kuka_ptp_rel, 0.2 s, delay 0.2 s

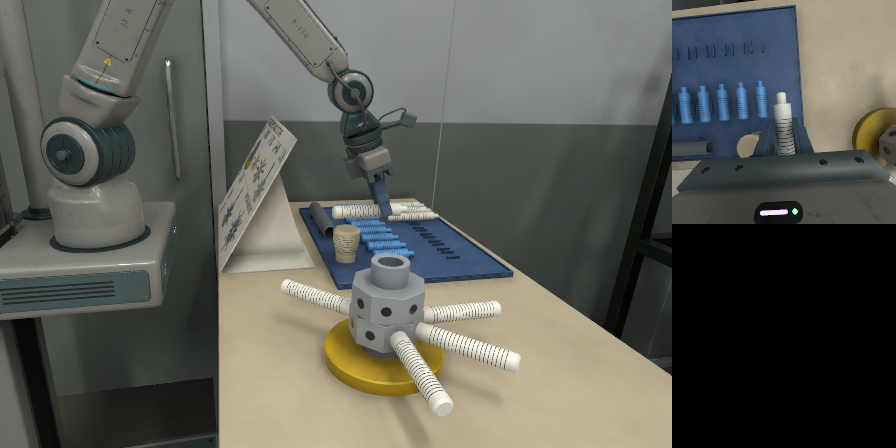R joints 24 22 15 115 -6 24 -5, 571 -85 145, 34 0 -94, -1 -100 0, 23. Torso joints 553. Base. Camera 275 -850 391, 24 91 -33, 97 -25 4

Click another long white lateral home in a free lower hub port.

PTP_REL {A1 11.20, A2 -3.27, A3 4.04, A4 4.59, A5 6.03, A6 -0.19, A7 -12.08}
GRIP(0.5)
